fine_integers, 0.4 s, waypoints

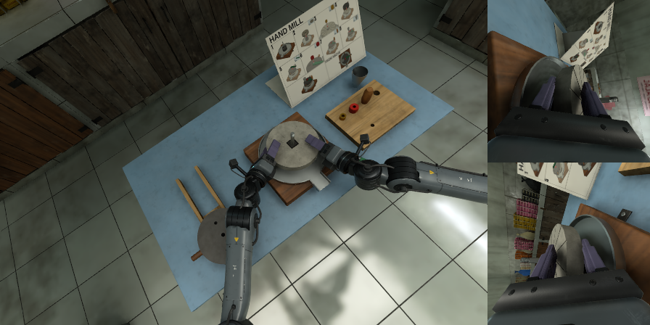R 673 -307 119, 95 4 -31, -25 -47 -84, 49. L 752 -182 119, 50 -83 -26, -32 -46 83, 50. Base. Camera 419 20 867, 42 -11 -90, -58 -79 -18
67347,-30658,11883,-18435,10667,-13109,4947,75181,-18220,11908,19056,68,7427,5018,0,0,0

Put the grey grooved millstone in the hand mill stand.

67725,-30529,12291,-18733,10662,-13128,6048,75157,-18576,12313,19113,-254,7616,6518,13,3,-1
